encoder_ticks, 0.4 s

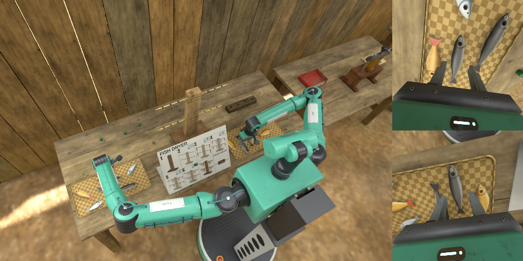R joints 89 46 -111 130 -105 74 -94, 409 -173 62, 0 -1 -100, 0 100 -1, 48. L joints 100 76 -121 77 -83 70 -85, 534 661 62, 0 0 -100, -99 -11 0, 48. Torso joints 591. Base. Camera -148 596 1481, 45 -31 -84, -47 -88 8
3063,2571,783,3524,853,2892,978,48,3182,2911,671,2923,1108,2839,1085,48,591,0,0,2048

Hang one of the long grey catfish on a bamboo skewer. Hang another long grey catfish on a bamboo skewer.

3033,2574,769,3510,820,2871,973,48,3148,2901,667,2914,1113,2799,1096,48,591,0,0,2048
